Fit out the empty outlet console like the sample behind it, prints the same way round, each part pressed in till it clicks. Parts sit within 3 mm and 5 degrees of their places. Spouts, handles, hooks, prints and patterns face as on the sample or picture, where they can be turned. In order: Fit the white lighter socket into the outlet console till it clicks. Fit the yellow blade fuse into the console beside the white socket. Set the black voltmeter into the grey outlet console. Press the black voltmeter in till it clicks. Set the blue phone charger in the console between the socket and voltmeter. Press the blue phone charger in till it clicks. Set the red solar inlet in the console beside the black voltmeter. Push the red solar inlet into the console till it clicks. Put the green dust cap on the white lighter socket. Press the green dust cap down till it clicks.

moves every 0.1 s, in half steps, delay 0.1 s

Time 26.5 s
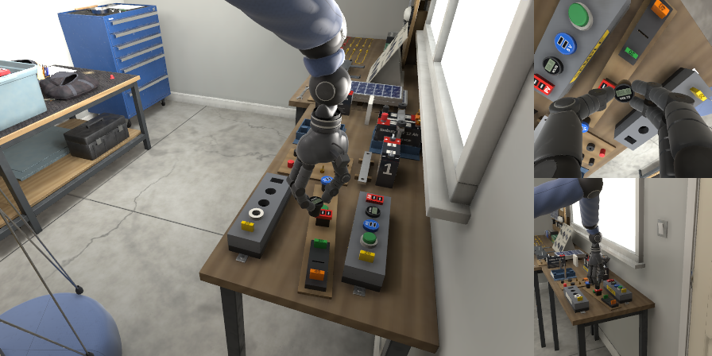C534 R526614402500600500407500462025t500475676i515523678m485523678e463474328

R433494567500454500500
R431496566500454500500
R429496566502456500500
R434496563502462500500e509490539
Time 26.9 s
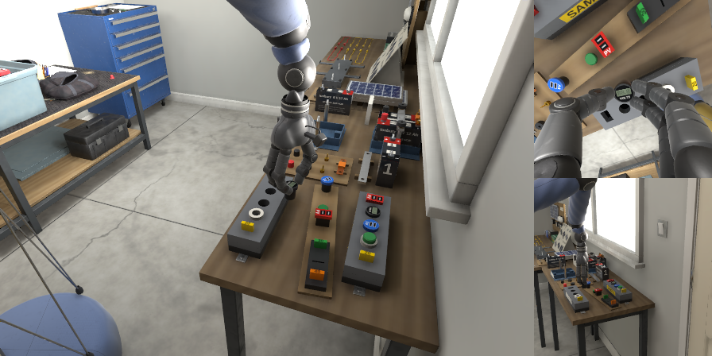C534 R511614416501600499426500432025t500475676i515523678m485523678e463467336

R445502551501472502500e510498535
R463508535e511506525
R479510518502498500500e509510514
Re507510506
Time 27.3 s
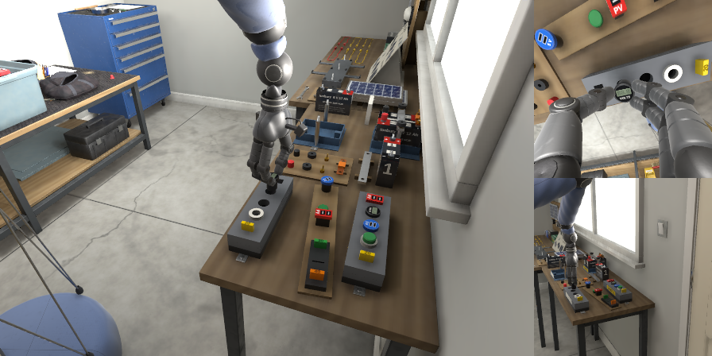C534 R501615425500600499438500421025t500475676i515523678m485523678e464464344

R496498499500500500500
hold
hold
R496504499504498499500
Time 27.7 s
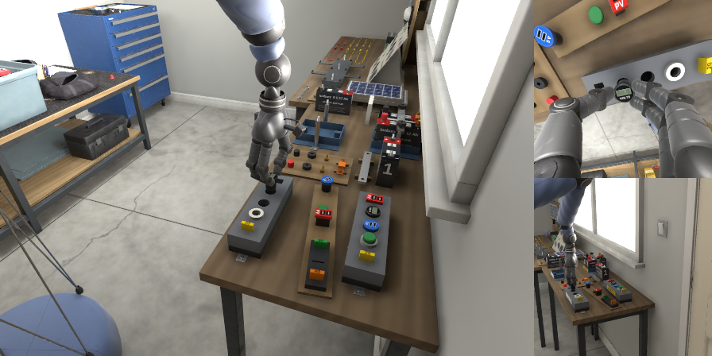C534 R501616426500600500439500421025t500475676i515523678m485523678e465464345

R494512499507496497500
R494520499507498497500
R498524500
R498528500500500498500
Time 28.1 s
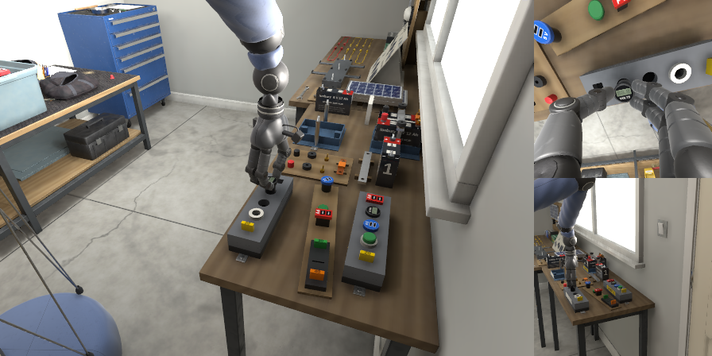C534 R500619426501600503440503420025t500475676i515523678m485523678e465467341

R498526501
R496514501
hold
hold
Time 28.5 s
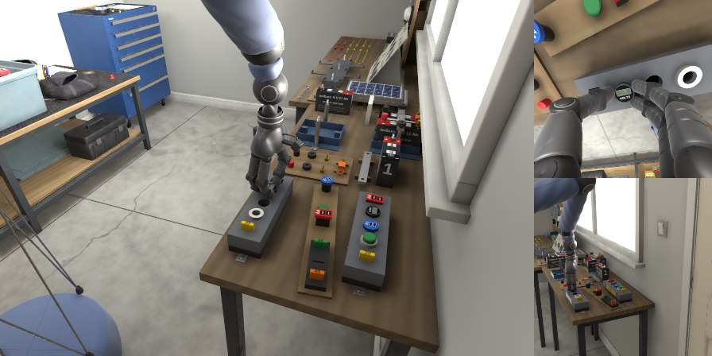C534 R500625427502600503440504420025t500475676i515523678m485523678e467470343

hold
R498496500t500511497i500492498m500492498
R498494500t500504499i500497499m500497499
R498492500t500499500i500501500m500501500
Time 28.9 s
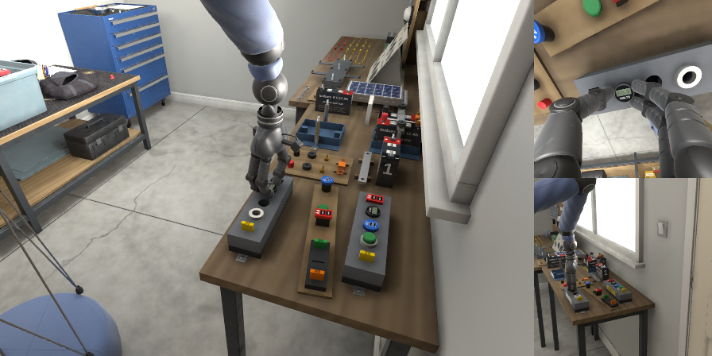C534 R500625426502600504440504420026t500475676i515523678m485523678e467470343

R498490500t500498500i500502500m500502500
R495482497t500497500i500503500m500503500
R491474494498500501500t500497500i500503500m500503500
R485478484495502503500i500503500m500503500
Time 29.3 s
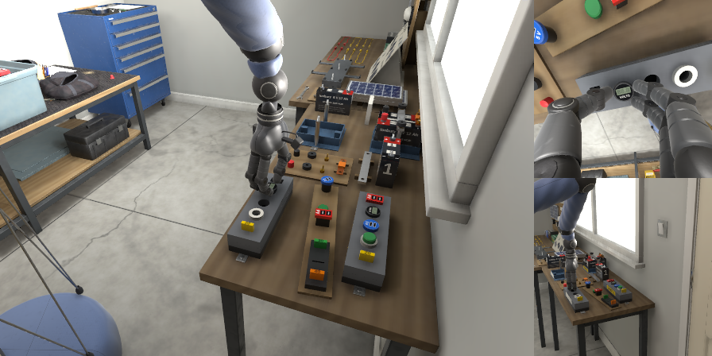C534 R500623426502600504440504420030t500472677i515525678m485525678e466469342

R479488475
R478498472498500501500m500502500
R481504477498500501500i500501500
R487510487
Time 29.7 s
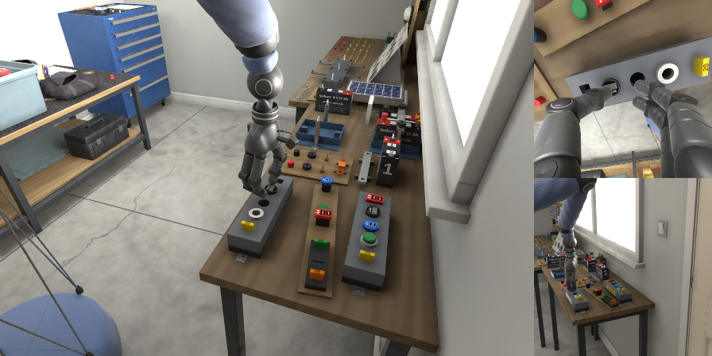C534 R496621421500600501439501420035t500470677i515528678m485528678e464468338

R493516496
R496518499498500500500
R494520499
R495528497t500498501
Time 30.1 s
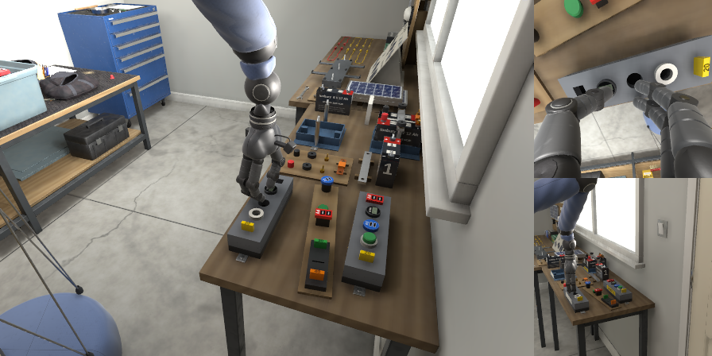C534 R496623420501600501439501421034t500472676i515528678m485528678e465469338

R493532494
R493532494t500496503
hold
Rt500494504
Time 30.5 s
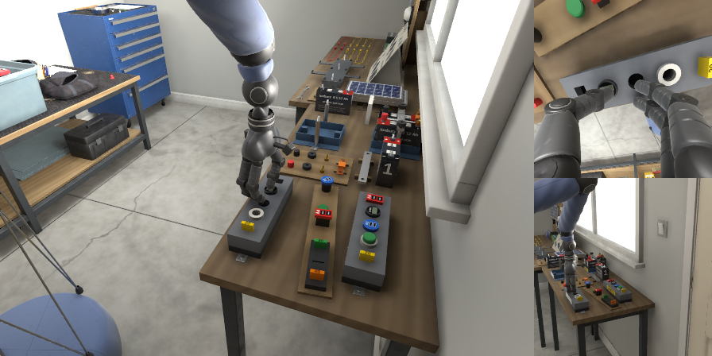C534 R496624421503600503439504421033t500473674i515528678m485528678e465471337

Rt500493505
R492524492t500492505
R492502492t500491506
R495478495t500488505i500502500m500502500
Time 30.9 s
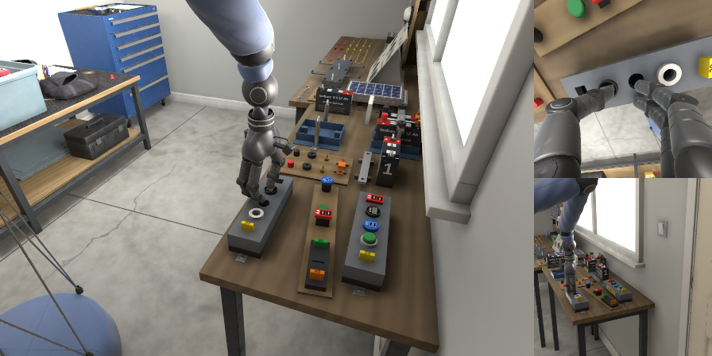C534 R496623421503600503439504421033t500473675i515528678m485528678e465471336

R517456508495502505500t500489504
R542442524495504503500t500497500
R563460537498510501500t500503498
R581484548500514502500t500505497
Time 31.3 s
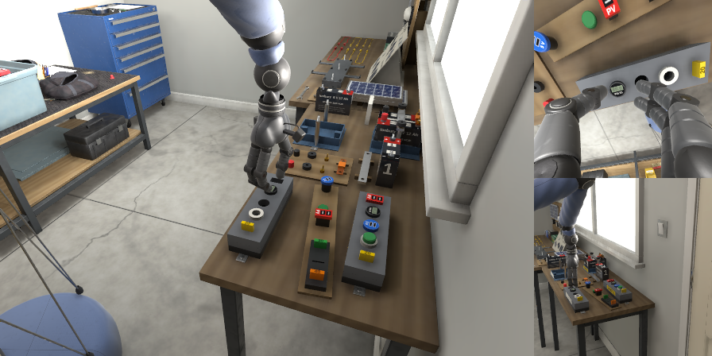C534 R502615424500600501437501422045t500463679i515530678m485530678e464466340

R592500548500516500500t500504498
R595500549500518498500
R592498546500518498500e525524578
R590498545500516498500e525530580
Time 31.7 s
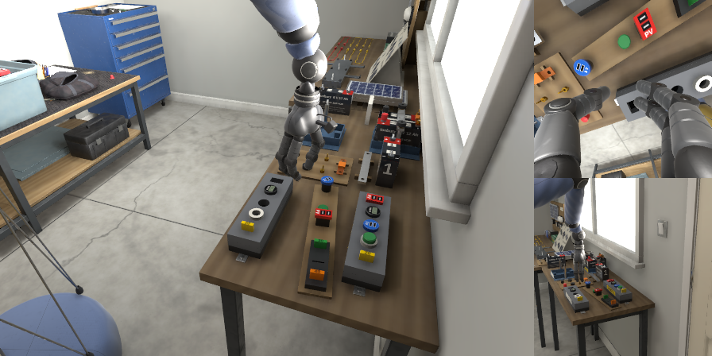C534 R520615433499600500429500430040t500468677i515530678m485530678e468466357

R584510544500516498500
R575522540500516498500
R544534523501514496500
R515538508501510496500
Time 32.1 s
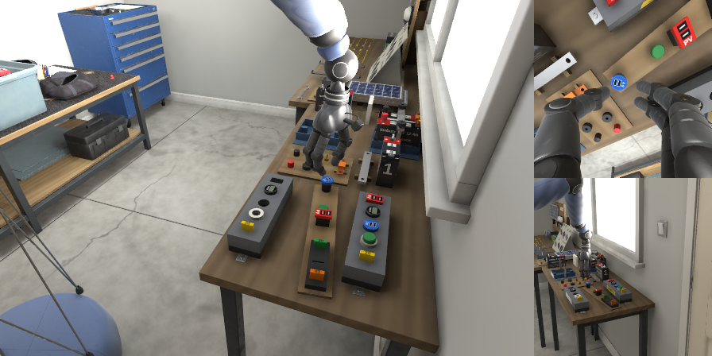C534 R540619444499600499420499440040t500468677i515530678m485530678e473472375

R500522498
R497502497
hold
hold
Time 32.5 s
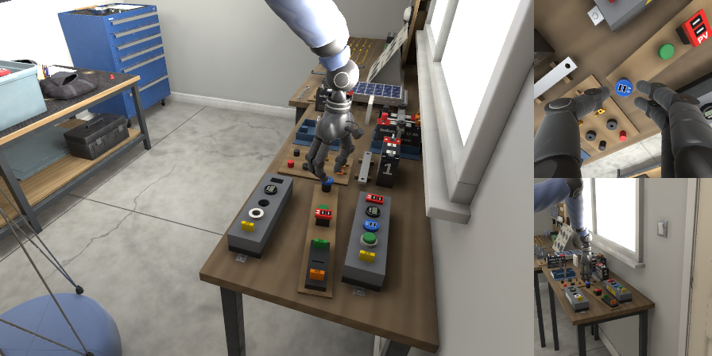C534 R541624444500600500418500443040t500468677i515530678m485530678e474476377

R498510500
R498524500t500501500i500499500m500499500
R498528500t500505499i500496499m500496499
R498522500t500503500i500497500m500497500
